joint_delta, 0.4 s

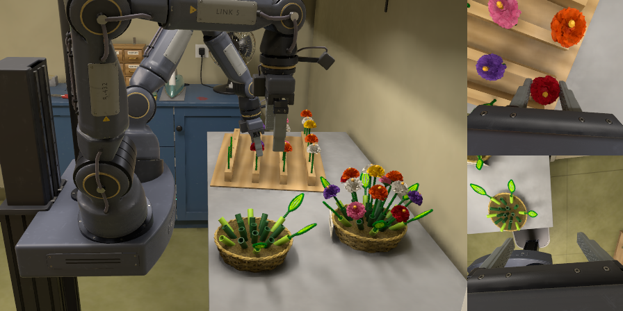R joints 0 6 16 95 -21 86 19, 390 -216 1204, 0 0 -100, 0 -100 0, 110. L joints 14 30 -23 106 0 24 -27, 434 424 918, 20 2 -98, 12 -99 0, 46. Torso joints 582. Base. Camera 256 -1080 1512, 6 92 -38, 100 -6 2

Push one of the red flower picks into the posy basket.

R500501500499500500500500 L344441451527422587592490 B500500500
